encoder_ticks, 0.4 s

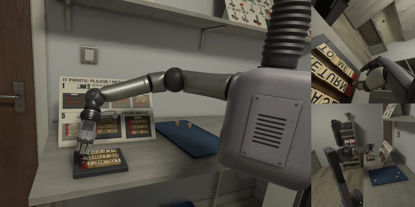R joints 92 14 68 61 -36 -66 -106, 512 65 52, 11 13 -98, -67 74 2, 17, tips 13 18 105, 13 60 105, 5 36 62, -8 33 55. Torso joints 821. Base. Camera 74 439 379, 46 -86 -23, -86 -49 10
3094,2205,2817,2747,1644,1297,845,17,13,18,105,13,60,105,5,36,62,-8,33,55,821,0,0,2048

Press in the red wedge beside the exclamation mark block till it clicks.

3155,2265,2771,2892,1632,1474,1029,16,13,19,105,13,59,105,5,36,62,-8,34,54,821,0,0,2048
